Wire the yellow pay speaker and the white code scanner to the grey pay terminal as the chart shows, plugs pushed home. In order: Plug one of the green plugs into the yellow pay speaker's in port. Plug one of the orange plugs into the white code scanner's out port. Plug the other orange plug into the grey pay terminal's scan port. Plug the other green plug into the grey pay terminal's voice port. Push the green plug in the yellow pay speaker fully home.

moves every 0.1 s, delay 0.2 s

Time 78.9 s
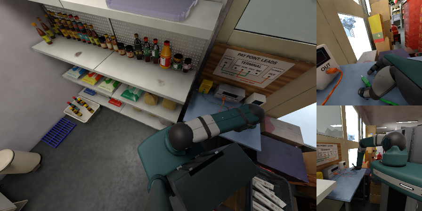C559 R699715339544555571585500447024t515519624i515574626m506543574e611611304

hold
Rt499504500
Rt499504500i500497500
Rt499504500i500497500
Rt499504500i500497500
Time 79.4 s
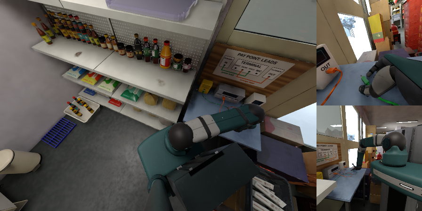C559 R699715339544555571585500447016t516524624i516567625m506543574e611611304

R500500500t499505500i500497500
Rt499505500i500497500
Rt499505500i500496500
Rt499505500i500496500
Rt499505500i500496500
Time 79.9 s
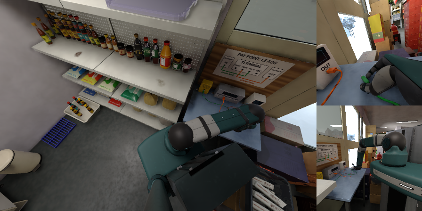C559 R699715339544555571585500447008t516530625i516563625m506543574e611611304

Rt499506499i500496500
Ri500497499
Rt500512496i502489496m501500498
Rt501515494i503485494m501500497
Rt500509497i501491497m500500497
